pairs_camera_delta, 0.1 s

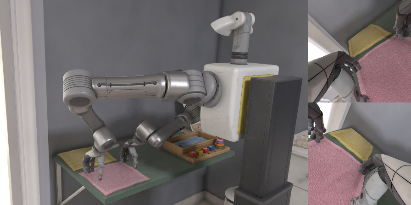R -128 308 1466, -4 97 22, -65 -19 73, 74, tips 11 6 134, 25 96 136, 7 96 135, -11 97 131. L -271 330 1344, -4 97 22, 65 19 -73, 75, tips 11 -5 133, 25 -96 135, 7 -97 135, -11 -97 131. Base. Camera 669, 4 -98 -22

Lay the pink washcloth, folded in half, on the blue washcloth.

R: position x=-1 y=+20 z=+5 rotation rx=-0.1 ry=-0.1 rz=+0.4 grip=+1 thumb thumb_x=+0 thumb_y=+0 thumb_z=+0 index index_x=+0 index_y=+0 index_z=+0 middle middle_x=+0 middle_y=+0 middle_z=+0 ring ring_x=+0 ring_y=+0 ring_z=+0 | L: position x=-1 y=+19 z=+3 rotation rx=+0.1 ry=-0.1 rz=+0.2 thumb thumb_x=+0 thumb_y=+0 thumb_z=+0 index index_x=+0 index_y=+0 index_z=+0 middle middle_x=+0 middle_y=+0 middle_z=+0 ring ring_x=+0 ring_y=+0 ring_z=+0 | base forward=+0 left=+0 turn_left=+0.0
